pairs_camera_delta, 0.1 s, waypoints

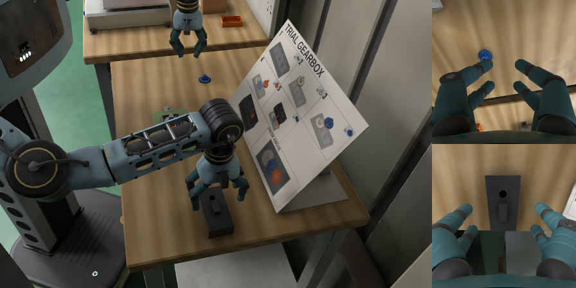R 1 112 837, -3 68 73, 96 -17 20, 85, tips 19 -51 131, 19 50 131, -19 50 131, -19 -50 131. L -83 -286 1149, -4 68 73, -100 -2 -3, 30, tips 19 23 131, 19 -23 131, -19 -22 131, -19 23 131. Base. Camera 1589, 4 -68 -73

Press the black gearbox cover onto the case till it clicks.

R: position x=+0 y=+0 z=+0 rotation rx=-0.1 ry=+0.0 rz=-0.2 grip=+1 thumb thumb_x=+0 thumb_y=+0 thumb_z=+0 index index_x=+0 index_y=+1 index_z=+0 middle middle_x=+0 middle_y=+1 middle_z=+0 ring ring_x=+0 ring_y=-1 ring_z=+0 | L: position x=+0 y=+0 z=+0 rotation rx=-0.5 ry=-0.2 rz=+0.1 grip=-1 thumb thumb_x=+0 thumb_y=+0 thumb_z=-1 index index_x=+0 index_y=+0 index_z=+0 middle middle_x=+0 middle_y=+0 middle_z=+0 ring ring_x=+0 ring_y=-1 ring_z=+0 | base forward=+0 left=+0 turn_left=+0.0
